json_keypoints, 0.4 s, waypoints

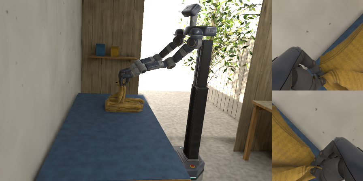R 662 -108 1047, 31 0 -95, 93 21 30, 0, tips 16 35 123, 22 47 125, 4 44 124, -13 47 122, -27 49 109. L 667 114 1047, 31 1 -95, -93 20 -31, 0, tips 17 -33 124, 21 -47 125, 8 -47 126, -12 -47 121, -27 -49 110. Base. Camera 804 2009 1494, -14 -96 -25, -99 12 7
{"right": {"points": [624.8, -107.8, 1161.2, 652.7, -110.0, 1044.1, 671.3, -105.8, 1050.1], "thumb": [15.5, 35.3, 123.5], "index": [21.6, 47.1, 124.6], "middle": [3.8, 44.1, 124.0], "ring": [-12.8, 47.5, 122.2], "little": [-27.2, 48.8, 109.1]}, "left": {"points": [629.7, 113.7, 1161.3, 658.1, 116.4, 1044.4, 676.7, 112.4, 1050.5], "thumb": [16.9, -33.0, 123.9], "index": [21.1, -47.4, 124.7], "middle": [7.7, -46.8, 125.8], "ring": [-12.5, -47.0, 121.3], "little": [-27.1, -48.9, 109.5]}, "base": [0.0, 0.0, 0.000]}

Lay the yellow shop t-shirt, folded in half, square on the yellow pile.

{"right": {"points": [505.5, -108.2, 1027.4, 552.1, -110.0, 916.4, 569.5, -106.0, 925.4], "thumb": [18.9, 67.5, 107.6], "index": [18.4, 29.0, 114.9], "middle": [4.6, 37.0, 120.2], "ring": [-12.7, 47.1, 122.0], "little": [-27.1, 48.8, 109.1]}, "left": {"points": [511.0, 116.0, 1027.2, 557.5, 118.2, 916.2, 574.8, 114.0, 925.2], "thumb": [19.5, -66.9, 108.6], "index": [18.5, -28.5, 115.0], "middle": [4.6, -37.0, 120.2], "ring": [-12.5, -46.9, 121.3], "little": [-27.2, -49.7, 109.4]}, "base": [-0.1, 0.0, 0.000]}
